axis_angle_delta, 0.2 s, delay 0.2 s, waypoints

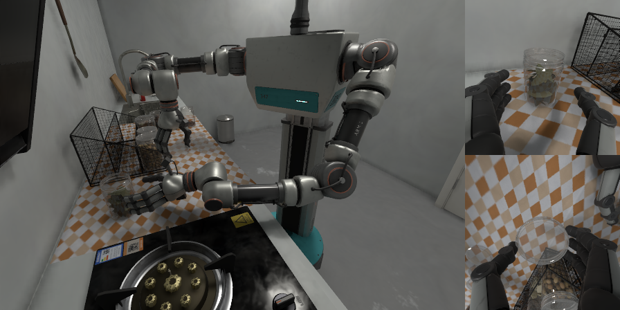R 470 -245 128, 1 0 -100, 100 -1 1, 81, tips 0 -49 145, 23 45 147, 0 49 147, -23 41 147. L 661 -182 75, 65 -74 -17, -75 -66 0, 108, tips 0 64 145, 23 -62 147, 0 -62 147, -23 -62 147. Base. Camera 873 390 463, -66 -59 -46, -65 76 -4

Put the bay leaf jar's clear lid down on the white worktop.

right position: -1.4 0.1 -8.5; rotation: 0.31 0.95 -0.01 0.5; gripper: 6.6; thumb: 0.0 3.2 -0.5; index: 0.0 -1.8 -0.2; middle: 0.0 -2.2 -0.2; ring: 0.0 -1.5 -0.2
left position: -4.3 5.0 3.0; rotation: -0.94 0.27 -0.22 0.8; gripper: 10.8; thumb: 0.0 -0.1 0.0; index: 0.0 0.0 0.0; middle: 0.0 0.0 0.0; ring: 0.0 0.0 0.0
base: 0.0 0.0 0.0
